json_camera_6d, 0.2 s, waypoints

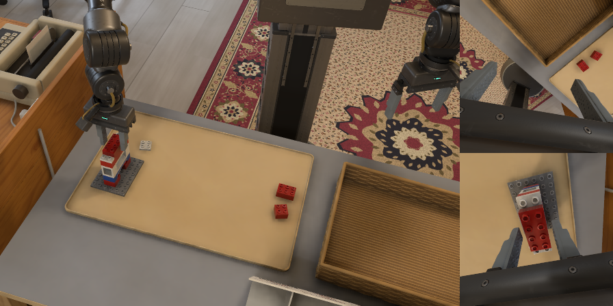R -291 -27 1284, -7 67 74, -95 -27 15, 44. L 408 -99 1139, -7 67 74, -96 16 -24, 110. Camera 1087, 7 -67 -74
{"right": {"position": [-0.291, -0.027, 1.284], "rotation": [-0.296, 0.695, -0.655, -0.952, -0.266, 0.148], "gripper": 0.044}, "left": {"position": [0.408, -0.099, 1.139], "rotation": [0.279, 0.728, -0.627, -0.958, 0.163, -0.237], "gripper": 0.110}}

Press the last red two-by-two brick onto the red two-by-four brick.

{"right": {"position": [-0.257, -0.058, 1.234], "rotation": [-0.285, 0.700, -0.655, -0.956, -0.258, 0.141], "gripper": 0.044}, "left": {"position": [0.408, -0.099, 1.139], "rotation": [0.279, 0.728, -0.626, -0.958, 0.163, -0.236], "gripper": 0.110}}
